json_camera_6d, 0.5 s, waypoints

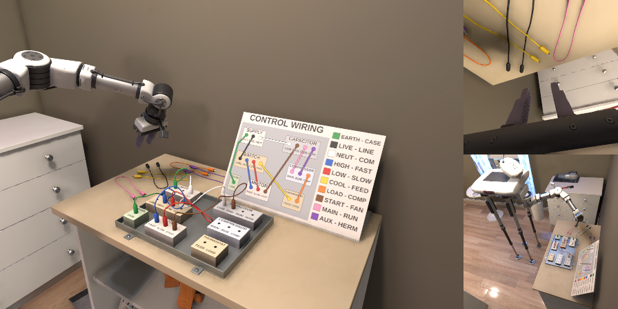R -320 -45 1165, -44 63 64, -63 29 -72, 36. Base. Camera 560, 1 -92 -39
{"arm": {"position": [-0.320, -0.045, 1.165], "rotation": [0.643, 0.717, -0.270, -0.629, 0.293, -0.720], "gripper": 0.036}, "base": [0.000, 0.000, 0.000]}

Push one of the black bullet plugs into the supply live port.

{"arm": {"position": [-0.338, 0.007, 1.286], "rotation": [0.275, 0.938, -0.209, -0.894, 0.170, -0.413], "gripper": 0.036}, "base": [0.000, 0.000, 0.000]}
